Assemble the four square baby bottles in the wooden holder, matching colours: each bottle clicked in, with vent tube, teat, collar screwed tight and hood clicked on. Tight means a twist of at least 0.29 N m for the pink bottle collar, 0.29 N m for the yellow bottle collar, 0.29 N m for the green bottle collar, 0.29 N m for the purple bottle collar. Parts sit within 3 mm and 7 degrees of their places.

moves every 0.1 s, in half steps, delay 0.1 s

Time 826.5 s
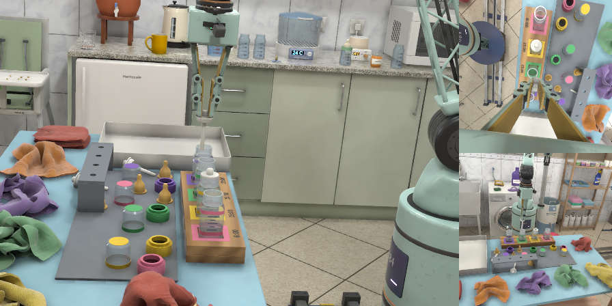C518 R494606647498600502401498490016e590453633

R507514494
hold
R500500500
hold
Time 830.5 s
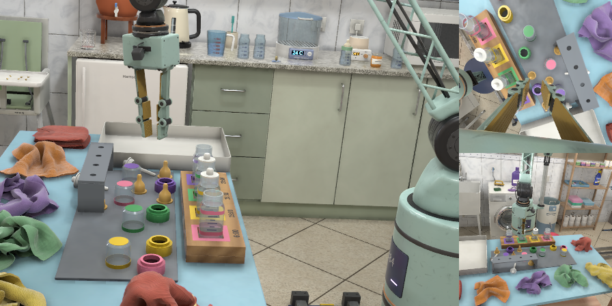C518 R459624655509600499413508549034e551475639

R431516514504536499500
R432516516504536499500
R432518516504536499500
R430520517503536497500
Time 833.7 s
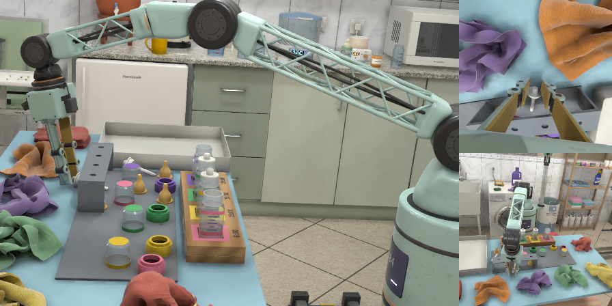C518 R402666671522597495524500597034e495553654

hold
R500500500
R500500500500500500478
hold
R500500500
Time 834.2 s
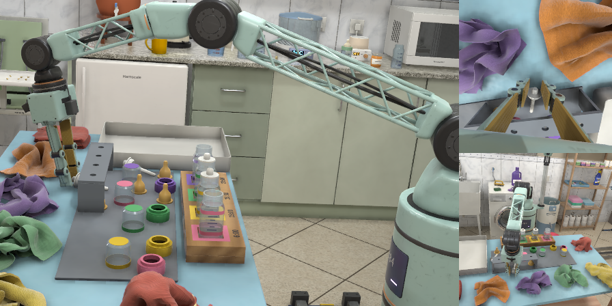C518 R402667671522597495524500597034e496553654

hold
hold
hold
hold
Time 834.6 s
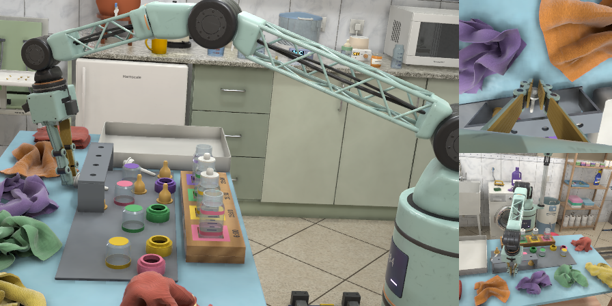C518 R402667671522597495524500597015e496553654

R500500500500500500495
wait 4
R498498500500506502500
R496494499500512502500
R493490498500520502500
R491488496500526502500
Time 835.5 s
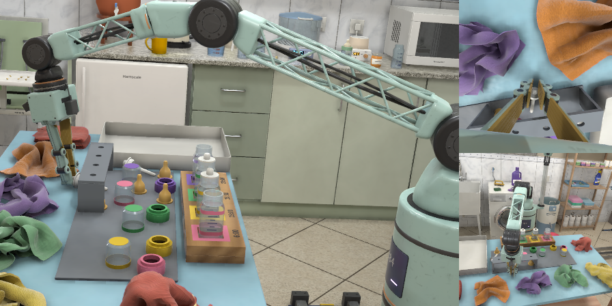C518 R402666671521598494528500596015e496552654

R490488494500532502500
R488488495500536502500
R488488495499538502500
R490486494499538502500
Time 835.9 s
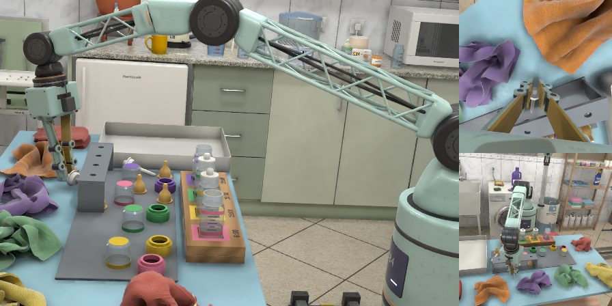C518 R400664670518598491550499587015e496551655

R492486494498538500500
R490486494498538500500
R490488494498536500500
R493486496498536499500
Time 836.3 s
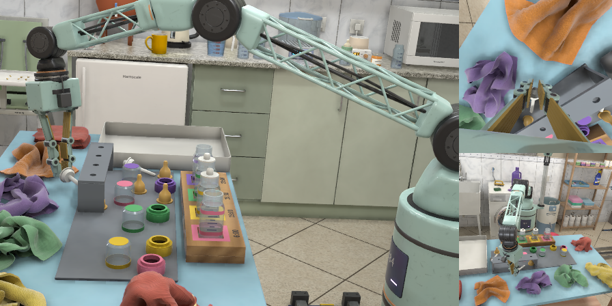C518 R398661668514598485573500569015e498549657

R493486496498534499500
R495486497498528499500
R498476499498518500500
R498464500498510500500
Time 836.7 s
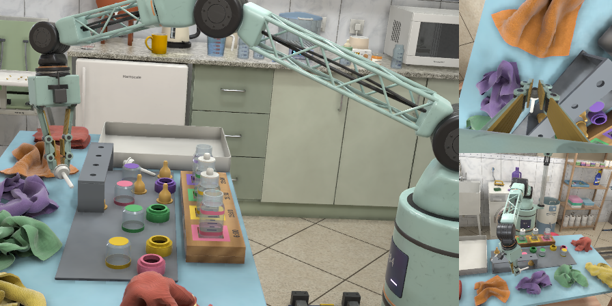C518 R396658667511598481588500548015e499547658

R502444500
R507434494
R522432482504500501500
R540440470509500502500
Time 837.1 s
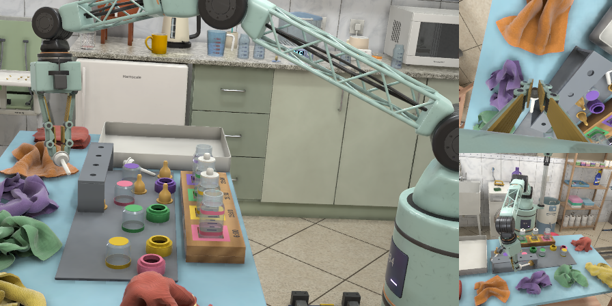C518 R396647667509597480590501544015e501540658

R551450463515500505500
R552458461520502506500
R556462458524502507500
R561464454527500508500
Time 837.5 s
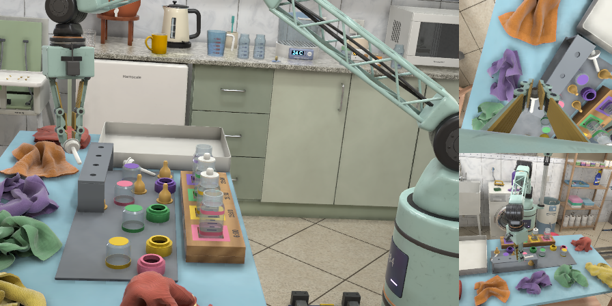C518 R406636660505599489590501543015e513516649

R566462449529500508500
R571462446531502509500
R579464442533502509500
R582464437533502509500
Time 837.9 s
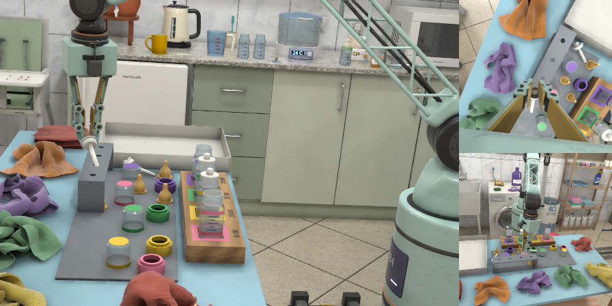C518 R421629649496600509591500542015e530493633

R582466437533502509500
R582466437533504509500
R582468437533504510500
R580472438533504510500
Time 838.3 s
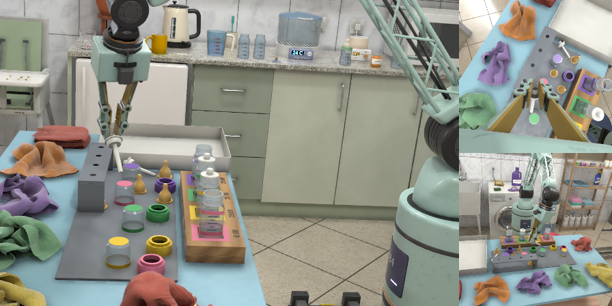C518 R439621636486594533591499541015e548476616

R580472440533504509500
R582474439535504508500
R584474437535504508500
R582476437533506510500
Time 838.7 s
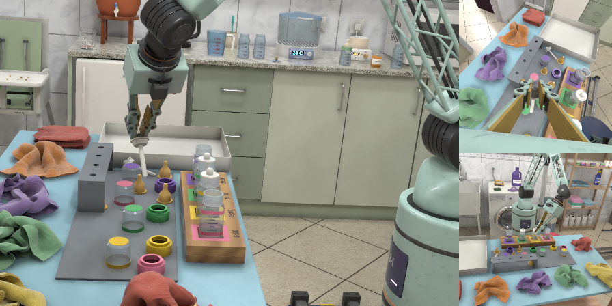C518 R457615622478581554592499539015e562469600

R582476437533506510500
R582478437533506510500
R584480437534506512500
R584482437534506512500
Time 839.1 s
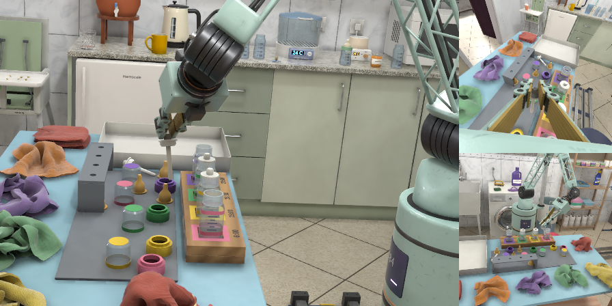C518 R475610608471563572592500538015e570468584

R583484435536506512500
R580490438531506511500
R574496441527506508500
R557502455517506504500
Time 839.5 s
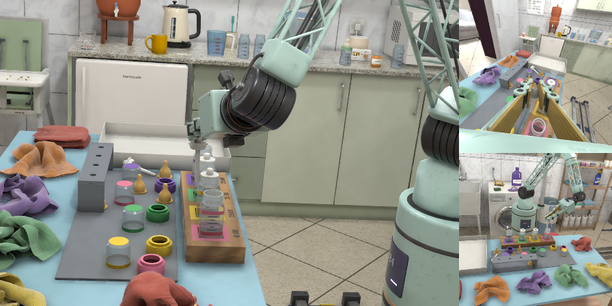C518 R494606595465542584593501538015e574473565

R534512471
R516512488
R505506495502504500500
hold
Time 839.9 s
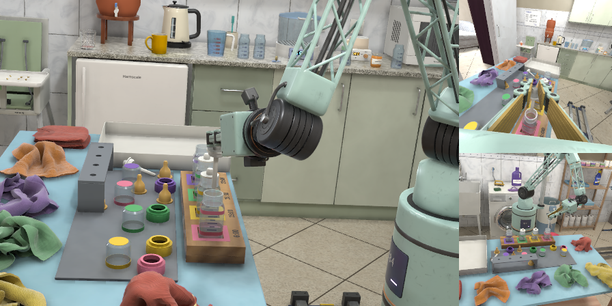C518 R503608588466534588593501536015e575477555

R500500498500500500500
R500500500
R500508500
R499520502
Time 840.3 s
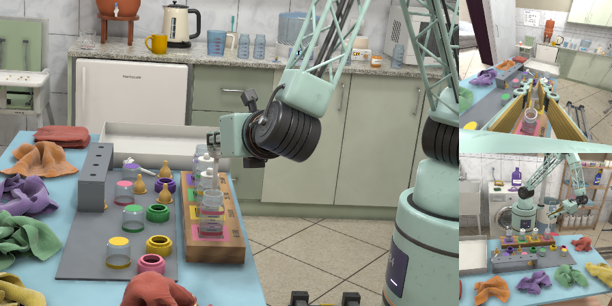C518 R503608588467534588594500535015e574477555

R499538502
R499554502
R498566500
R500572500
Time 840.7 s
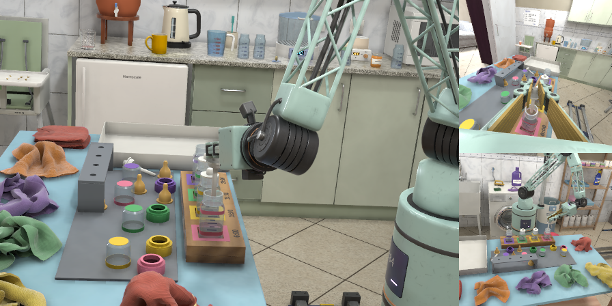C518 R503616588467533588594500535015e570482551

R500566498
R500550498
R500534500
R500524500
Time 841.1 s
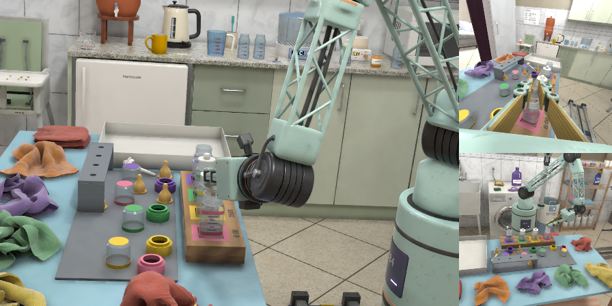C518 R502629588466532588594500535015e562492544

R500514500
hold
R500502500
R500502500500500500500
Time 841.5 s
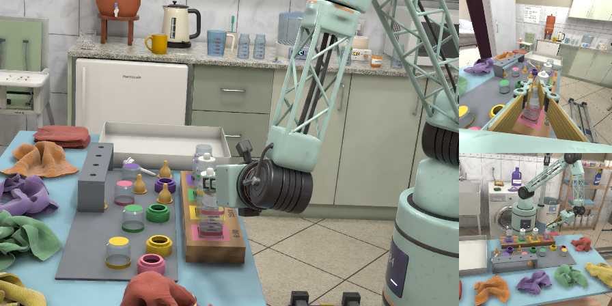C518 R502633588466534588593501536015e561494543

R500502500500500500514
hold
hold
hold
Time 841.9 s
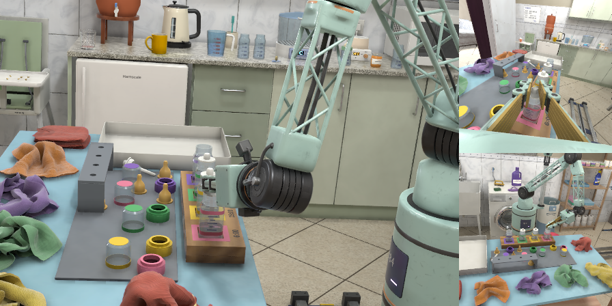C518 R502633588466534588593501535026e561494543

hold
hold
R500486500
R500470500
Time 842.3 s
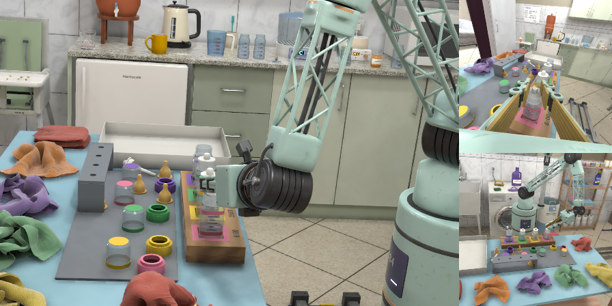C518 R502633588466534588593500536029e561494543

R500444502
R499422502499500502505
R498406509492502508500
R494402516484504512500
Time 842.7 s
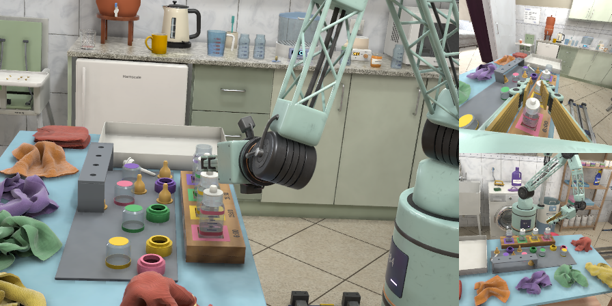C518 R502619588466535587593502535029e567485549

R490406527479508517500
R488418534474510521500
R483432541472510521500
R481440550472510521500
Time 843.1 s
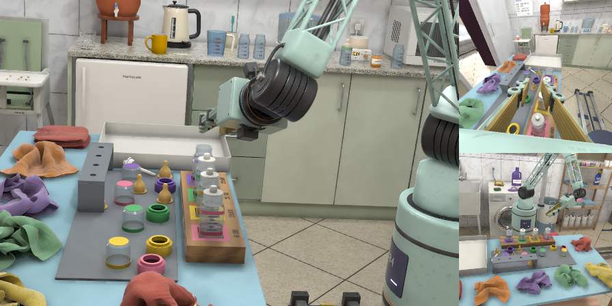C518 R500600594466546582594520527034e581468568

R476452555474510521500
R476458561474510521500
R474468564472512521500
R473474568472512521500
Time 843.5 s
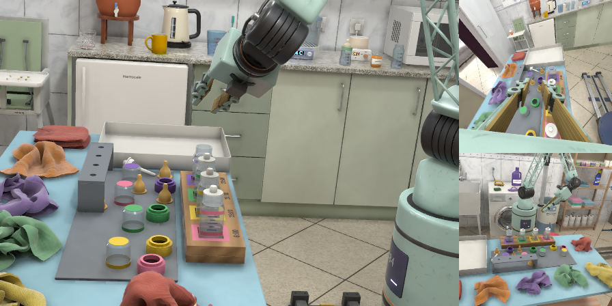C518 R495589607465558574591538513034e592457588

R472482571472512519500
R472488573471514517500
R470496571471514517500
R470500571473516517500
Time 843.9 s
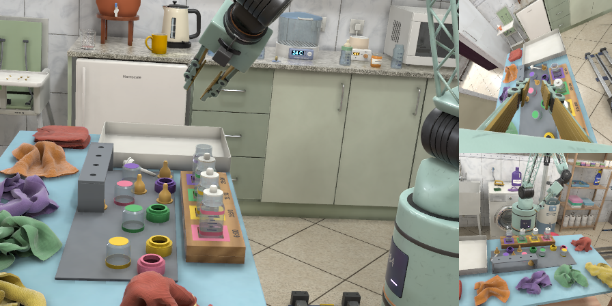C518 R488586623465569563586551492034e600451603

R470504571473516517500
R468508572471516517500
R470512571471516515500
R470514571472518513500
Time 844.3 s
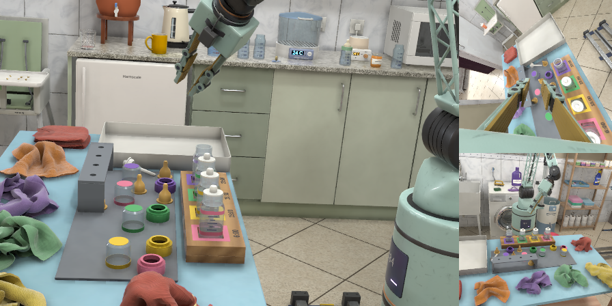C518 R482587638464578552577556469034e603449613

R469518569472518513500
R469522569472518513500
R471524569472520511500
R469528567471520509500
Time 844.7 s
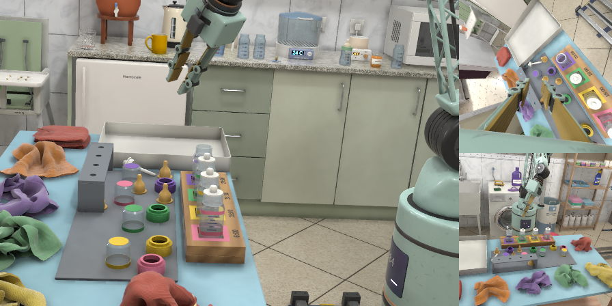C518 R475590654464585539566553447034e601449622

R469528567471520509500
R469528567471522509500
R468534565473522508500
R468532565473522507500
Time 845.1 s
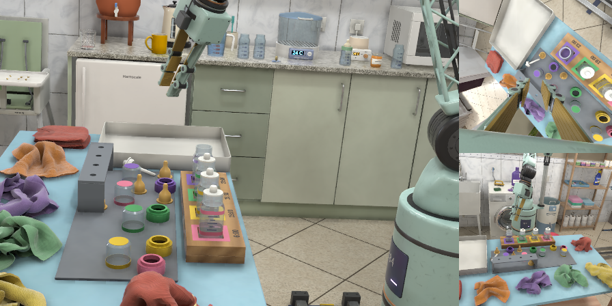C518 R468597668465590525553541426034e594452631

R468534565473522507500
R468538563472522505500
R469540559472522505500
R469542559472522503500
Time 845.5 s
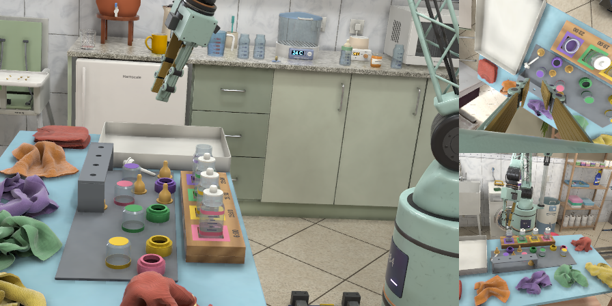C518 R461604682466593511538524411034e584457643

R470542556474524502500
R468544555473524500500
R468548553473522500500
R468552553471522501500
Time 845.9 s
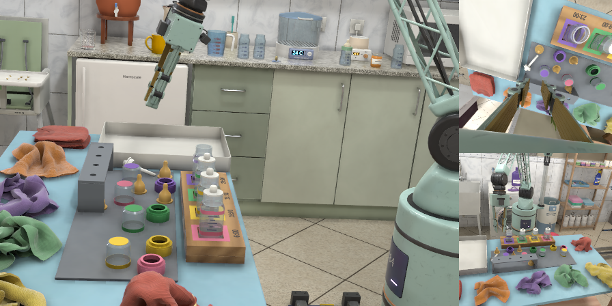C518 R454614694467594497521504402034e572465656

R468552547471524499500
R468554545472524496500
R466560539472522496500
R465564533474522496500
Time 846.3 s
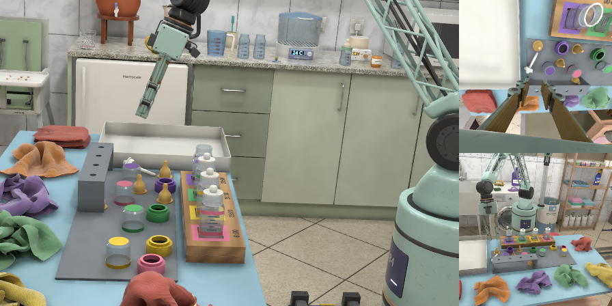C518 R447625705468593482503482402034e560476672

R465570525479520497500
R466572514483514498500
R476558504490508500500
R487536497
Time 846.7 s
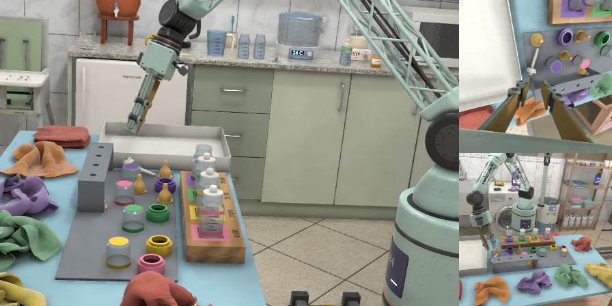C518 R440640710469591471490467406034e548491684

R497514495
hold
hold
hold
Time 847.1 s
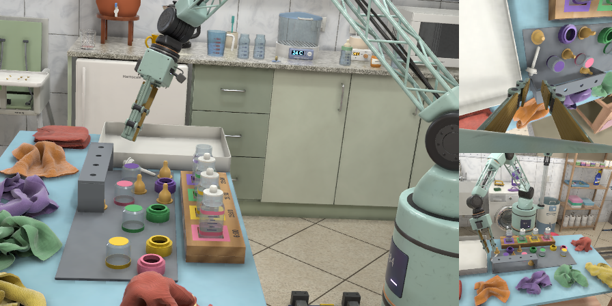C518 R439644709468590471490466406034e545494686

R503500497504504499500
R505498497505508497500
R509494496511514495500
R512496497517520494500
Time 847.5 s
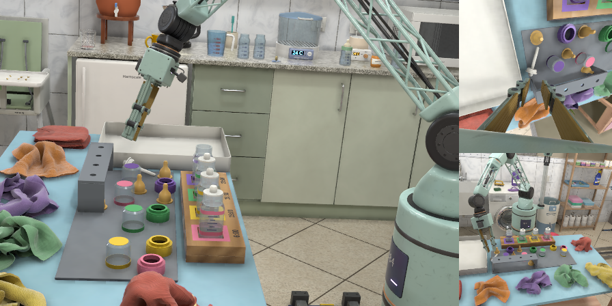C518 R439643709468591475485469406034e546493684

R505500497519520495500
R496510501518518496500
R490526500512512497500
R487534497508506498500
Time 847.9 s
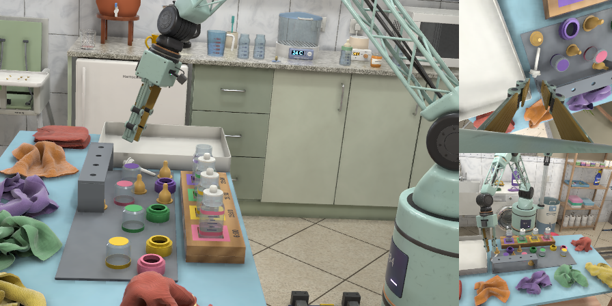C518 R440645708468594490472480406034e547488676

R487534499
R491524498
R498512499
hold
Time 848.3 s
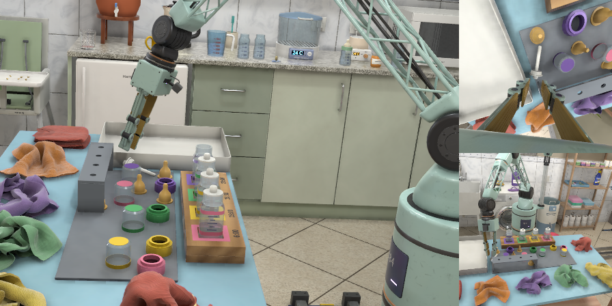C518 R438651708469595493470483406034e543491675

R500500500
R500498500500500500478
hold
R498500500
hold
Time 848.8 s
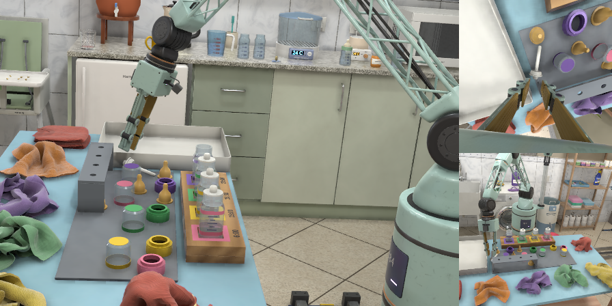C518 R438651708469595493470483406029e543491675

hold
hold
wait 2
R502500500500500500512
hold
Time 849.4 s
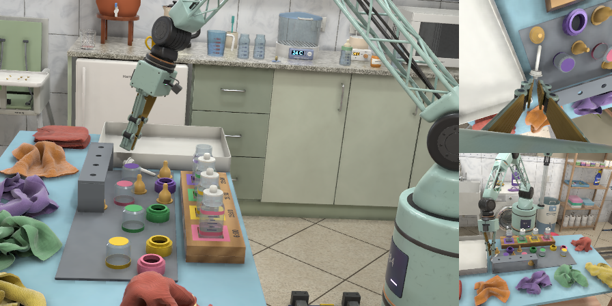C518 R437651708469595493470483406012e542492675

R500500500
hold
R498502499502500500500
R497504497503502495500
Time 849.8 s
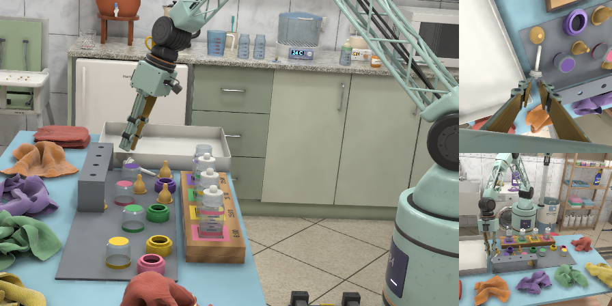C518 R438651708469595493470483406024e542492675

R497510495506502490500
R494518493511502485500
R492524494513502485500
R491528496510502489500
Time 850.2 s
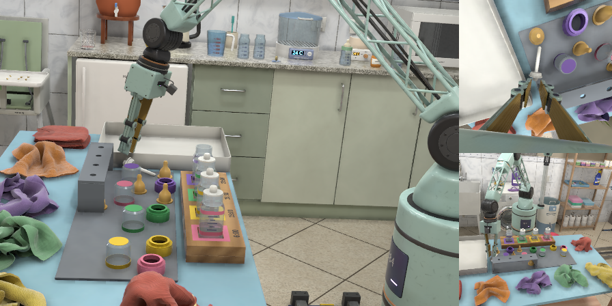C518 R436654707476597498468490406024e539494673

R494530499507502494500
R492534502
R492536500
R496528501
